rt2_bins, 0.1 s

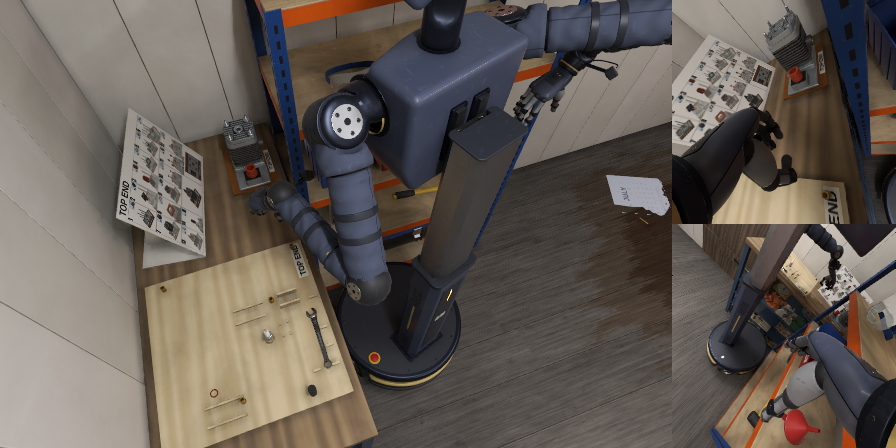R 17 -466 242, 0 0 -100, 13 99 0, 96, tips 15 -12 123, 21 106 124, 4 106 125, -13 107 122, -28 104 102. L 281 323 122, 0 0 -100, -99 -16 0, 15, tips 17 -25 107, 17 -68 108, 6 -43 74, -10 -40 66, -21 -39 60. Base. Camera -428 561 1135, 46 -30 -83, -59 -81 -4

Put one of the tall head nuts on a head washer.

0 128 128 128 128 128 128 0 128 128 128 128 128 128 128 128 128 128 128 128 128 128 128 115 127 121 128 128 142 214 128 128 128 128 128 128 128 128 128 128 128 128 128 128 128 128 128 128
